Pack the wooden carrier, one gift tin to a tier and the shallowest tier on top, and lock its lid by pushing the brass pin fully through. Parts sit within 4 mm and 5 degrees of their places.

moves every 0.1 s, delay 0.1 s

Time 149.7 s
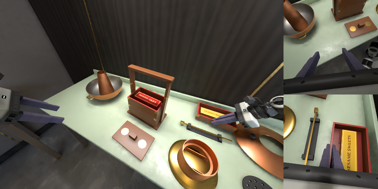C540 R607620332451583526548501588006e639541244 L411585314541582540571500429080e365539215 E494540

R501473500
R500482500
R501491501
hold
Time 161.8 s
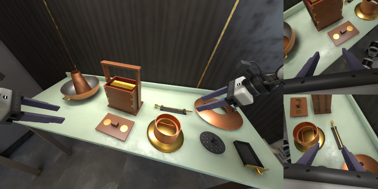C540 R573585332455582536562499579079e639538246 L411585315541582540571500429080e365539215 E494540

R498501502
L499501501
R499501502
hold
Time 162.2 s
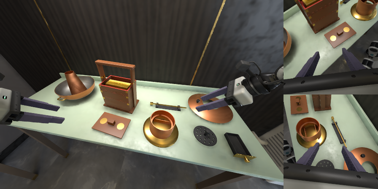C540 R573585332455582535562500579079e640538243 L411585314541582540571500429080e366539214 E494540

hold
hold
hold
L506503502500498500484
L514508504500496500500
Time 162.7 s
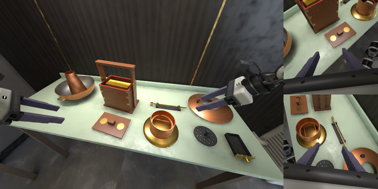C540 R573585332455582536562500579079e639538243 L412585314541582541571500430080e365539215 E494540

L525515508501493500500
L534521511501489499500
L541524512501487499500
L543526512501486500500
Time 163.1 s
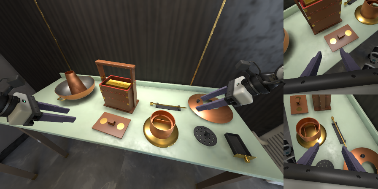C540 R573585332455582536562500579079e639538243 L424593318535582546580500440064e366543222 E494540

L544526513501486500500
L543526513501486499500
L541524513501486499500
L537522512501487499500
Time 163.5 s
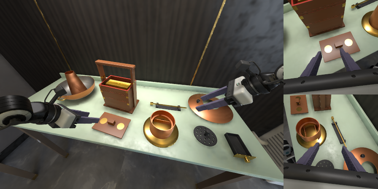C540 R573585332455582536562500579079e639538243 L443605324525581553590500457064e371555241 E494540

L527516509501491500500e518519531
L516509505501494500500e512510519
L507504502
hold
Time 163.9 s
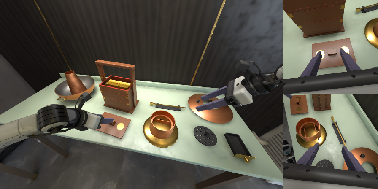C540 R573585332455582535562500579079e639538243 L454611328519580557595500469064e377561251 E494540

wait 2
L500500500
L500501501
L501505502
L501510503
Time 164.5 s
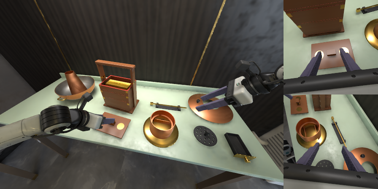C540 R573585332455582536562500579079e639538243 L454612328519580557595500469064e377561251 E494540

L502519506
L504525509
L503524509
L502520507
